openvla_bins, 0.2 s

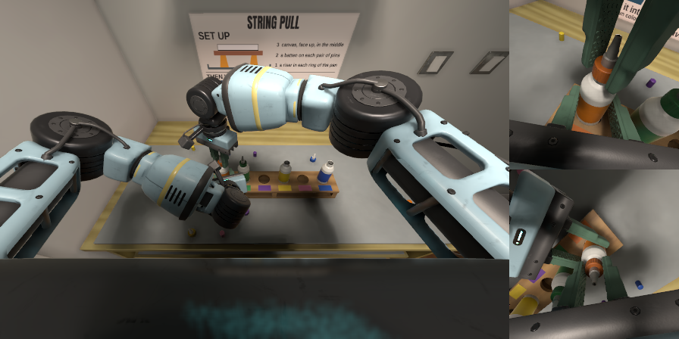R -107 -25 537, -2 65 76, -87 -38 30, 23. L -106 13 581, -25 -37 90, 96 -21 18, 37. Base. Head 0 50. Camera 1408, 0 -64 -77

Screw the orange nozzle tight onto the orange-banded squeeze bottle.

128 128 128 128 182 192 43 128 128 128 128 128 128 75 128 128 128 128 128
